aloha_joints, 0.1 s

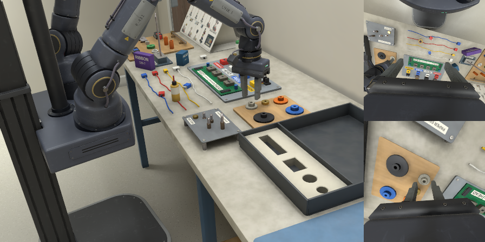R joints -3 39 -18 87 -11 52 -27, 521 -300 57, 0 0 -100, -38 92 0, 36. L joints -47 29 3 70 -14 96 50, 375 -48 347, 0 0 -100, 0 100 0, 110. Torso joints 448. Camera -180 -1271 616, 37 80 -47, 88 -46 -10
[-0.820, 0.508, 0.044, 1.223, -0.249, 1.680, 0.868, 1.00, -0.060, 0.677, -0.318, 1.513, -0.188, 0.916, -0.466, 0.32, 0.448]

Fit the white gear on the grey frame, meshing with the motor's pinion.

[-0.820, 0.508, 0.044, 1.223, -0.249, 1.680, 0.868, 1.00, -0.055, 0.685, -0.316, 1.514, -0.188, 0.907, -0.471, 0.32, 0.448]
